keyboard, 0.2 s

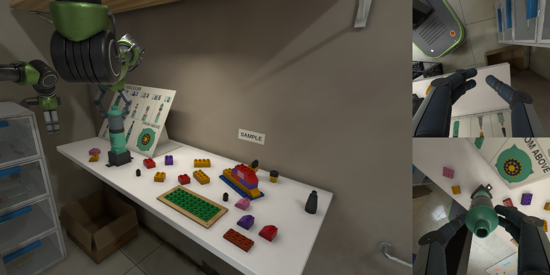R -329 187 779, 0 100 0, 98 0 21, 48, tips 0 -33 146, 12 31 147, -12 32 147. L -618 278 852, 0 100 0, -57 0 82, 15, tips 0 17 146, 12 -16 147, -12 -16 147. Base. Camera 380, 1 32 95, 100 -3 0

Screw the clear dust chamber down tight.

R> e6 x18 thumb 0 24 -8 index 0 -18 -4 middle 0 -18 -5
